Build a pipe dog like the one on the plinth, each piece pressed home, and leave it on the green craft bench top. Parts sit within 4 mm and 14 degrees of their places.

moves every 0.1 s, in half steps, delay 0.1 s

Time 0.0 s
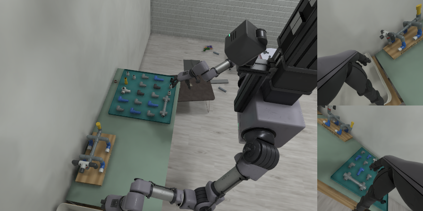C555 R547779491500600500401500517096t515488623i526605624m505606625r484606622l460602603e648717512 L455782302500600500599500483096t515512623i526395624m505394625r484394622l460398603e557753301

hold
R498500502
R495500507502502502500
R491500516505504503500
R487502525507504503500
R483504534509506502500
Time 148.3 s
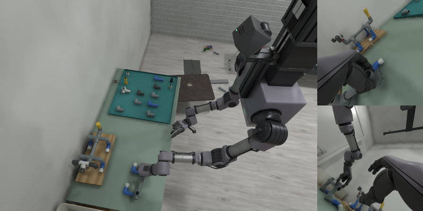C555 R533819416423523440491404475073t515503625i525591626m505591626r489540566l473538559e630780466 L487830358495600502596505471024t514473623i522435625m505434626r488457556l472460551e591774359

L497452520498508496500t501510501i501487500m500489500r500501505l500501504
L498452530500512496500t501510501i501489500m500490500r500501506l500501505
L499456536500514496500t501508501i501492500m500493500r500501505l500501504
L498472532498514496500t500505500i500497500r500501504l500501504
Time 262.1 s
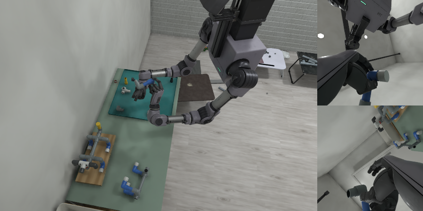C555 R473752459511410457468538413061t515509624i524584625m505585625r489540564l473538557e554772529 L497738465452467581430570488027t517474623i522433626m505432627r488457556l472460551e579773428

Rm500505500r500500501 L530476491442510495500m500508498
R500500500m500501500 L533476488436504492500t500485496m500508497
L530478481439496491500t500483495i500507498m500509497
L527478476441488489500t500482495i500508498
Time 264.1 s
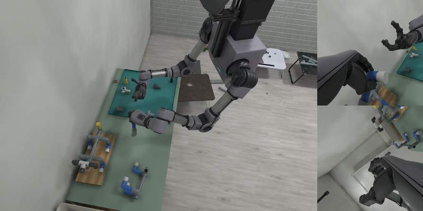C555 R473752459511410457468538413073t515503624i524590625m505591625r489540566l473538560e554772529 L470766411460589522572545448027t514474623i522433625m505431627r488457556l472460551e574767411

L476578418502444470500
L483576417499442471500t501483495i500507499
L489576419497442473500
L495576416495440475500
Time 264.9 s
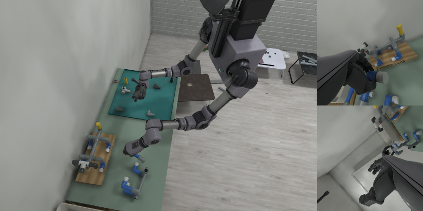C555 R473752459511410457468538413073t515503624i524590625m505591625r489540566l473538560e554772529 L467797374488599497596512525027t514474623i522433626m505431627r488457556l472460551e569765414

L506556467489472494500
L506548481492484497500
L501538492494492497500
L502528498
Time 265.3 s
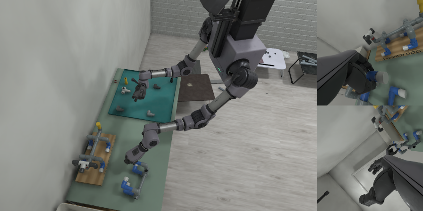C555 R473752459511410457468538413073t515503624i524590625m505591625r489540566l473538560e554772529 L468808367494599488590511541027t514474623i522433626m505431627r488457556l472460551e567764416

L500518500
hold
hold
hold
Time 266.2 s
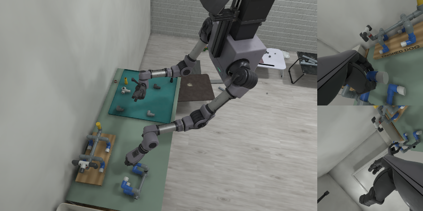C555 R473752459511410457468538413073t515503624i524590625m505591625r489540566l473538560e554772529 L468812366496599488592509538027t514474623i522433626m505431627r488457556l472460551e566763415

L500520500
L500516502
L500508502
L500502500
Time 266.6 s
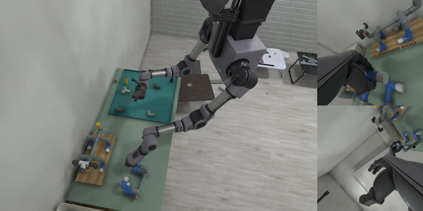C555 R473752459511410457468538413073t515503624i524590625m505591625r489540566l473538560e554772529 L469817366498599488593506536027t513474623i522433626m505431627r488457556l472460551e565763415

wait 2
L500500500
Lt502487497i500506499m500508498
Lt501496499i500502499m500503499
R500498500 Lt500501500i500499500m500499500
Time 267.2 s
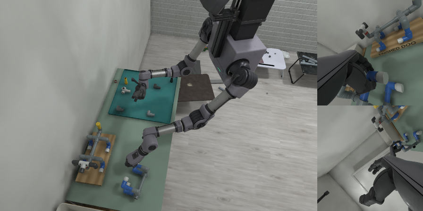C555 R473752459511410457468538413073t515503624i524590625m505591625r489540566l473538560e554772529 L469817366498599488593506536027t513474623i522433626m505430628r488457556l472460551e565763415

R500500500
Li500499500m500499500
L500498500t500501500i500499500m500499500
L500492500t500503500i500497500m500497500
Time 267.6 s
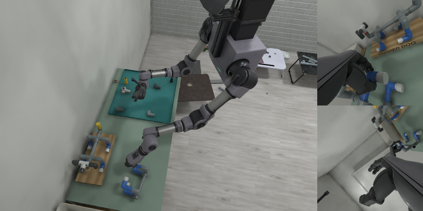C555 R473753459511410457468538413073t515503624i524590625m505591625r489540566l473538560e554772529 L469817366498599488593506536031t513476623i522431626m505429628r488457556l472460551e565763415

L502480500500498498500t501508500i501492499m500493498r500501503l500501502
L504470501500494498500t501512501i501490500m500491498r500501505l500501504
L513470498503482496500t501509501i501492499m500494498r500501505l500501504
L523476494507470493500t501504501m500498499r500501506l500501505
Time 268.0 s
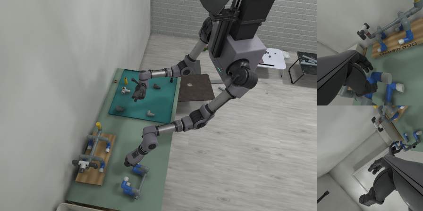C555 R473752459511410457468538413073t515503624i524590625m505591625r489540566l473538560e554772529 L469812366499599489592505539048t514485624i523423626m505421626r488458559l473461553e566763415

L533486486508456491500t501499500r500501505l500501504
L540496479508444491500i500501500m500501500r500501504l500501504
L543500477505438493500i500501500r500501503
L541498475501436494500
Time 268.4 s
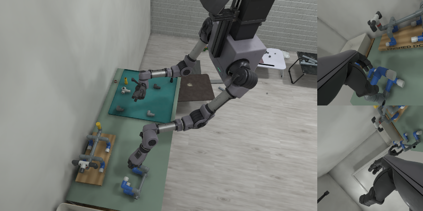C555 R473752459511410457468538413073t515503624i524590625m505591625r489540566l473538560e554772529 L476809364506600495577498564050t515486624i523421625m505420625r489459565l473462558e566763416

L535494478496442497500
L530492481494452501500
L523494486494466501500
L514496492496478499500
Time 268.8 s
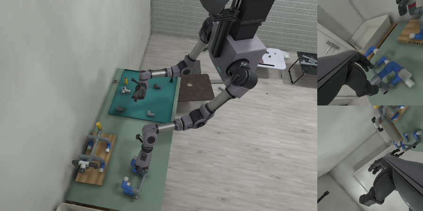C555 R473752459511410457468538413073t515503624i524590625m505591625r489540566l473538560e554772529 L484808359509600497543499590049t515486624i523421625m505421626r489460566l473462559e565763416

L505498497498490500500
hold
L500500500
hold
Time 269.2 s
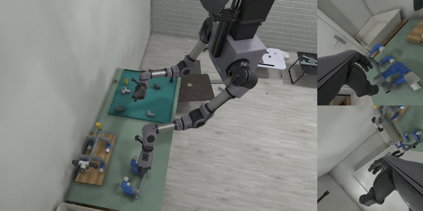C555 R473752459511410457468538413073t515503624i524590625m505591625r489540566l473538560e554772529 L486808358509600496533500594049t515486624i523421625m505421626r489460566l473462559e565763416

Lt500498500i500501500m500502500
L500504500t500495500i500505500m500505500
L502510500m500505500
L502520498498500502500t500496500i500504500m500505500
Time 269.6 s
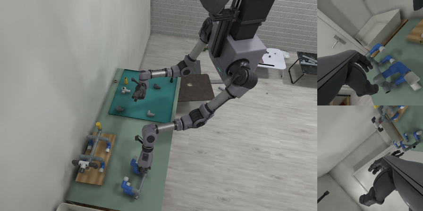C555 R473752459511410457468538413073t515503624i524590625m505591625r489540566l473538560e554772529 L486808358509599496534500594044t515483624i523424625m505424626r489460566l473462559e565763416

L504530499t500496500i500504500m500505500
L506538501498500502500i500504500m500505500
L506542501498500502500t500497500i500504500m500505500
L504538501498500502500t500496500i500504500m500506500
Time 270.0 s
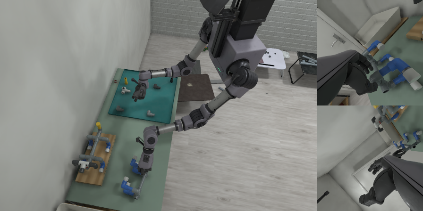C555 R473752459511410457468538413073t515503624i524590625m505591625r489540566l473538560e554772529 L487815358508600495534502594034t515479624i523429625m505430626r489460566l473462559e566764417

L504530499498500502500i500504500m500505500
L502518498498500502500t500496500i500504500m500506500
L502510500t500496500i500504500m500503500
Lt500496500i500504500m500500499
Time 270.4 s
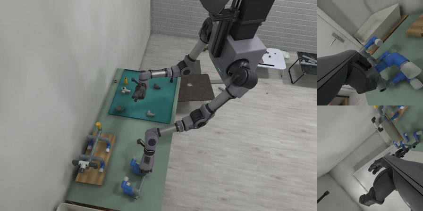C555 R473752459511410457468538413073t515503624i524590625m505591625r489540566l473538560e554772529 L488820358507599493534504594025t515475624i522434625m505436626r489460566l473462559e567764417

Lt500501500i500504500m500499499
L500502500t500499500i500499500m500502499
Lt502481494i499508497m500511496r500500498l500500499
Lt504466487i499516494m500518493r500500497l500500497
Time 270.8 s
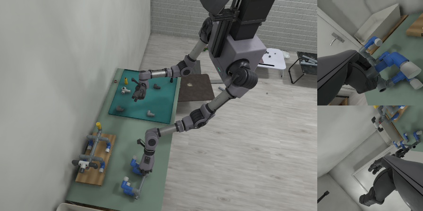C555 R473752459511410457468538413073t515503624i524590625m505591625r489540566l473538560e554772529 L487821358507599493534504594022t515473624i522436625m505436625r489460566l473462559e567764417

Lt504464485i499518494m500518492
Lt504465485i499518494m500519492r500500497
Lt504464484i499518493m500519491r500500497l500500498
Ll500500498
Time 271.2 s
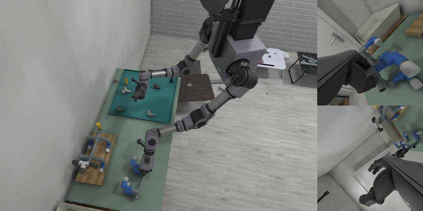C555 R473752459511410457468538413073t515503624i524590625m505591625r489540566l473538560e554772529 L487821358507599493534504594019t515471624i522437625m505437625r489460563l473462556e567764417

Lr500500497l500500498
Ll500499498
Lr500499497l500499498
hold
Lr500499498l500499498
hold
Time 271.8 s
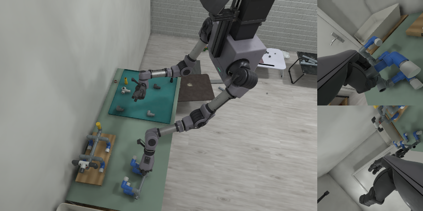C555 R473752459511410457468538413073t515503624i524590625m505591625r489540566l473538560e554772529 L487821358507599493534504594019t515471624i522437625m505437625r488459558l473461552e567764417

L500500500502500502500
L502500498503500505500r500499499l500499499
L505500497507500507500
L505502497509500508500
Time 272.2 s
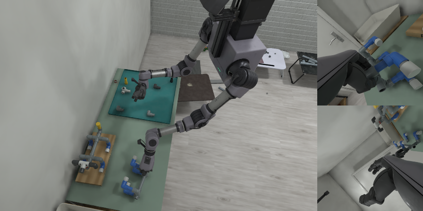C555 R473752459511410457468538413073t515503624i524590625m505591625r489540566l473538560e554772529 L488821358504600496533503594019t514471624i522437625m505437625r488458556l472460551e568765417

L505502497509500508500
L504502499508500510500
L504504501
L504508501
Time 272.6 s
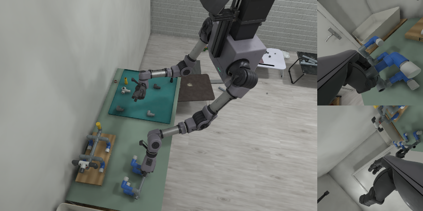C555 R473752459511410457468538413073t515503624i524590625m505591625r489540566l473538560e554772529 L488821357498600501533500594019t514471624i522437625m505437625r488458556l472460551e571767415

L502512502502498500500t506462482i499518493m500521490r500499499
L502514502t506458478i498521491m500523488
L504514503t507454474i498523490m500525486
hold
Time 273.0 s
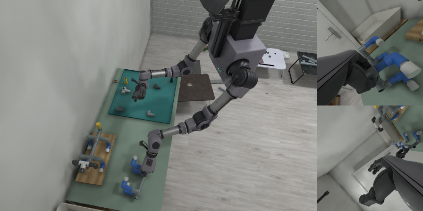C555 R473752459511410457468538413073t515503624i524590625m505591625r489540566l473538560e554772529 L488821357498600501533500595019t514471624i522438625m505437625r488457555l472460551e571767415

hold
L506516503
L507518505
L507520505
L507520505
hold
